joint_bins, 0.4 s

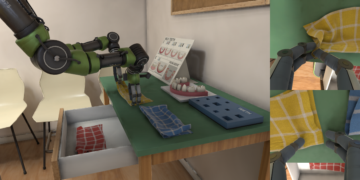R joints -22 25 65 41 -76 106, 576 68 804, 0 6 -100, 2 -100 -6, 44, tips 0 -31 145, 12 30 146, -12 30 146. L joints 18 17 84 42 -107 82, 560 300 838, 5 -2 -100, 2 -100 2, 0, tips 0 4 141, 12 -6 144, -12 -6 144. Torso joints 642. Base. Camera 333 -838 1147, 26 92 -30, 96 -28 -4

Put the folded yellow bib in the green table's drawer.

128 129 122 129 132 125 89 128 128 128 128 128 128 128 128 128 128 128 128 128 128 128 0 128 128 128 128 128 128 128 128 128 128 128 128 128
